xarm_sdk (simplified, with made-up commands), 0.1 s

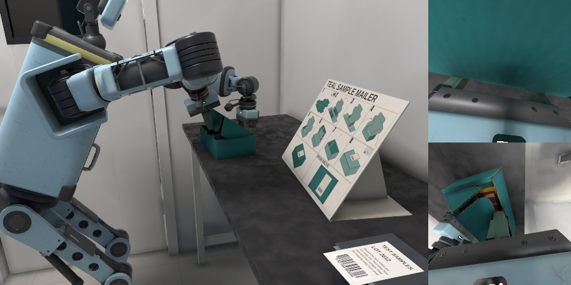R 473 -46 939, 31 22 -92, -95 8 -30, 0. L 631 9 853, -6 -1 -100, 0 100 -1, 104. Base. Camera 169 -1158 1235, 26 92 -30, 96 -29 -5
right.set_servo_cartesian([473.1, -45.6, 938.8, -162.3, 13.8, -90.6])
right.set_gripper_position(0)
left.set_servo_cartesian([631.0, 9.4, 853.2, -179.4, -3.7, 179.8])
left.set_gripper_position(800)
base.move(0.0, 0.0, 0.0)

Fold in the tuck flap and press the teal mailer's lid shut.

right.set_servo_cartesian([474.1, -45.6, 938.3, -162.3, 13.8, -90.6])
left.set_servo_cartesian([630.5, 9.6, 853.0, -179.4, -3.8, 179.6])
base.move(0.0, 0.1, 0.0)
